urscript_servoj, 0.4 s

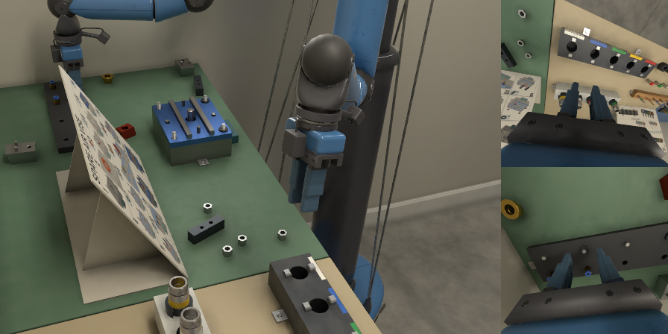R joints 20 18 75 0 -93 -13, 517 -373 923, 0 0 -100, 12 99 0, 45. L joints 43 4 125 0 -114 -43, 367 483 1103, 20 18 -96, -2 98 18, 24. Torso joints 841. Base. Camera 829 1117 1711, -41 -71 -58, -88 47 4
servoj([0.3464, 0.3097, 1.3021, 0.0029, -1.6155, -0.2221]) # right
rq_move(132) # right
servoj([0.7543, 0.0733, 2.1862, 0.0036, -1.9900, -0.7510]) # left
rq_move(189) # left
set_torso([0.841])
set_base([0.000, 0.000, 0.0000])

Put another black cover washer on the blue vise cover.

servoj([0.3473, 0.3174, 1.2631, 0.0004, -1.5800, -0.2169]) # right
servoj([0.7534, 0.0732, 2.1863, 0.0028, -1.9903, -0.7506]) # left
rq_move(190) # left
set_base([0.000, 0.000, 0.0001])
